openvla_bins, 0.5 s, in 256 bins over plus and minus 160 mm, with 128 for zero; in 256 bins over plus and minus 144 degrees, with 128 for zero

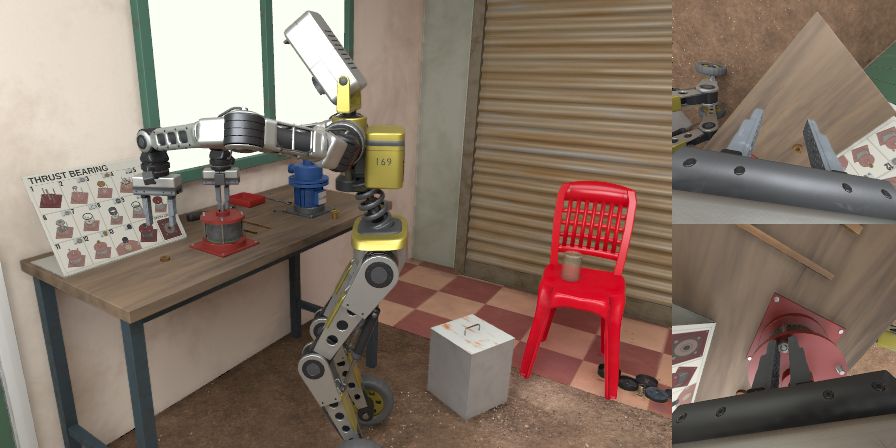R -368 -62 1732, 0 95 31, 100 -1 6, 12. L -452 -8 1368, 0 95 31, -99 -4 11, 51. Base. Camera 591, 0 -95 -31

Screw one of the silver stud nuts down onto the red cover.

128 129 129 128 106 121 63 128 128 128 128 128 128 119 128 128 128
